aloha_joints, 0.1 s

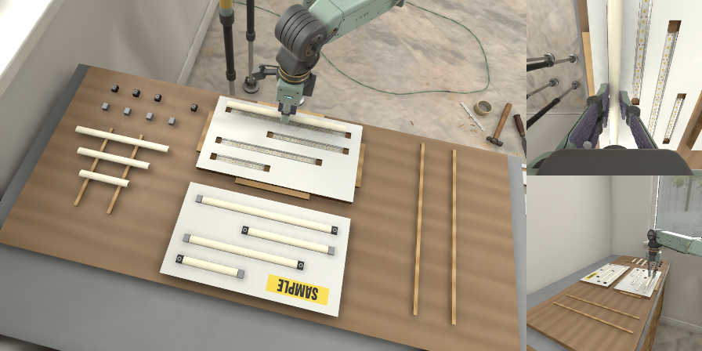R joints -96 99 75 127 73 96 52, 539 188 79, 0 0 -100, 100 8 0, 16. Torso joints 590. Base. Camera 971 246 737, -36 -9 -93, -31 95 3
[-1.680, 1.730, 1.304, 2.222, 1.280, 1.677, 0.910, 0.13, 0.590, 0.000, 0.000, 0.000]

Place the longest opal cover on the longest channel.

[-1.703, 1.714, 1.326, 2.237, 1.305, 1.671, 0.924, 0.08, 0.590, 0.000, 0.000, 0.000]
